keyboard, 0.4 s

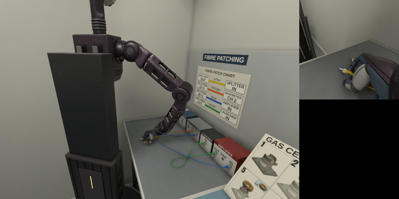R -22 579 754, -36 88 -32, -67 -1 74, 1, tips 15 28 89, 16 46 91, 6 37 55, -8 33 50, -18 33 45. Base. Camera 576, 0 34 94, 100 -1 0

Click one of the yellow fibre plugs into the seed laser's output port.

> d3 r32 w2 q2 x1 thumb -1 -1 1 index 0 1 1 middle 0 1 -2 ring 0 1 -1 little 0 1 -1
